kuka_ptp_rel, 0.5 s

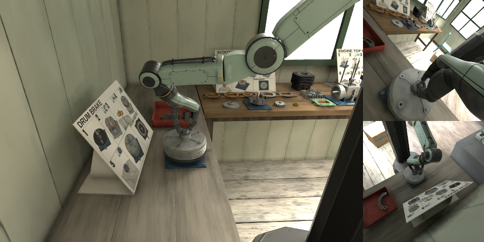R joints 29 37 46 -22 -114 143, 487 -328 135, 0 0 -100, -100 -8 0, 14, tips 19 34 149, 21 78 150, 8 54 76, -13 52 67. Torso joints 811. Camera 729 441 575, -25 -85 -45, -96 29 0

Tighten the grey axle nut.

PTP_REL {A1 -3.82, A2 -12.93, A3 21.98, A4 -13.30, A5 7.98, A6 -35.21}
GRIP(20.8)
SET_thumb({thumb_x -0.2, thumb_y -5.4, thumb_z 0.1})
SET_index({index_x -1.2, index_y 4.9, index_z 0.0})
SET_middle({middle_x 0.0, middle_y -1.7, middle_z 10.4})
SET_ring({ring_x 0.0, ring_y -2.5, ring_z 10.5})
